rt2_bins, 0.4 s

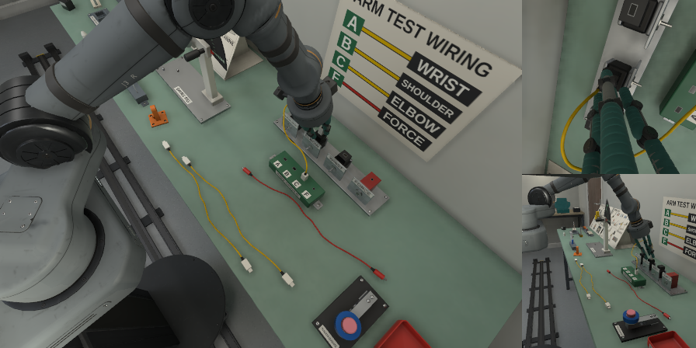R 687 -26 102, 42 -3 -91, -50 -84 -21, 28. Base. Camera 231 -270 706, 33 36 -87, 75 -67 1

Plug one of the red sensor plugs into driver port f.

0 126 129 137 128 128 128 199 128 128 128
